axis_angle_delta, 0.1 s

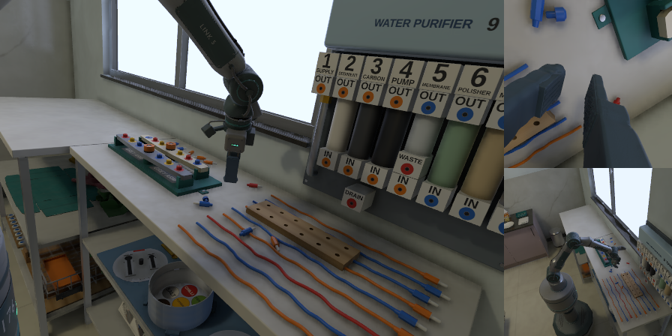R 632 156 926, 15 28 -95, 44 84 31, 26. Base. Camera 292 -493 1197, 50 80 -33, 87 -48 15

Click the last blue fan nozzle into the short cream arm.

position: -0.3 -0.1 -0.6; rotation: 0.00 0.00 1.00 20.5
base: 0.0 0.0 0.0
